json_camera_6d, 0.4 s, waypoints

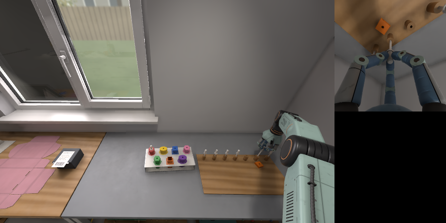R 614 229 808, 4 77 64, -39 -58 72, 7, tips 0 -12 146, 10 6 146, -10 5 147. Base. Camera 799, 0 -81 -58
{"arm": {"position": [0.614, 0.229, 0.808], "rotation": [-0.920, 0.277, -0.277, -0.390, -0.576, 0.718], "gripper": 0.007, "thumb": [0.000, -0.012, 0.146], "index": [0.010, 0.006, 0.146], "middle": [-0.010, 0.005, 0.147]}, "base": [0.000, 0.000, 0.000]}

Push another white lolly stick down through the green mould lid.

{"arm": {"position": [0.556, 0.187, 0.773], "rotation": [-0.920, 0.276, -0.279, -0.391, -0.575, 0.719], "gripper": 0.000, "thumb": [0.000, -0.005, 0.143], "index": [0.000, 0.000, 0.141], "middle": [0.000, 0.000, 0.141]}, "base": [0.000, 0.000, 0.000]}
